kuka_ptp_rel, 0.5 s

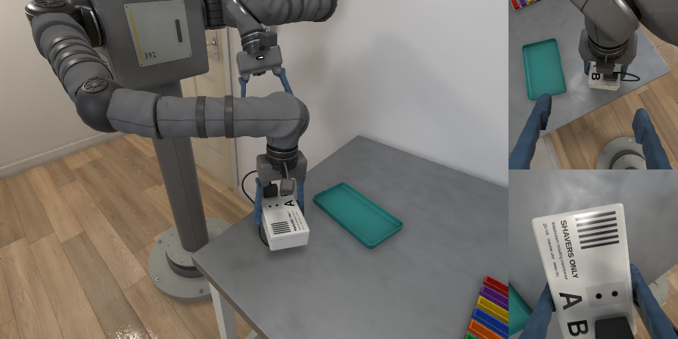R joints 74 10 -80 61 -143 107 47, 634 -42 48, 2 -2 -100, -52 -85 1, 89. L joints 94 31 -89 118 -142 97 25, 530 32 231, 46 -15 -88, -53 -84 -13, 114. Camera 934 -385 511, -60 54 -59, 68 74 -2

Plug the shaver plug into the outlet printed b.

R: PTP_REL {A1 -0.72, A2 -4.30, A3 -2.64, A4 -6.87, A5 2.20, A6 -5.15, A7 0.27}
R: GRIP(79.1)
L: PTP_REL {A1 0.07, A2 -0.11, A3 -0.32, A4 0.12, A5 -0.45, A6 0.29, A7 0.32}
